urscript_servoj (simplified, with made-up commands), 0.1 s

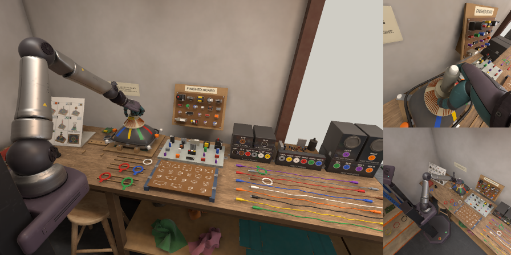R joints -25 42 -31 92 -10 13 81, 691 -4 206, 34 25 -91, 57 -82 -1, 59, tips 15 9 124, 24 83 125, 6 84 125, -10 41 58, -22 39 53. Torso joints 683. Base. Camera -330 -552 708, 87 16 -46, 20 -98 3
servoj([-0.4349, 0.7300, -0.5334, 1.6027, -0.1756, 0.2324, 1.4119])
rq_move(99)
set_thumb([0.015, 0.009, 0.124])
set_index([0.024, 0.083, 0.125])
set_middle([0.006, 0.084, 0.125])
set_ring([-0.010, 0.041, 0.058])
set_little([-0.022, 0.039, 0.053])
set_torso([0.683])
set_base([0.000, 0.000, 0.0000])

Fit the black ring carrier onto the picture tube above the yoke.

servoj([-0.4283, 0.6571, -0.5238, 1.5795, -0.1821, 0.3155, 1.3764])
rq_move(98)
set_thumb([0.015, 0.010, 0.124])
set_index([0.024, 0.084, 0.125])
set_ring([-0.010, 0.041, 0.062])
set_little([-0.021, 0.039, 0.056])
set_base([0.000, 0.000, -0.0001])
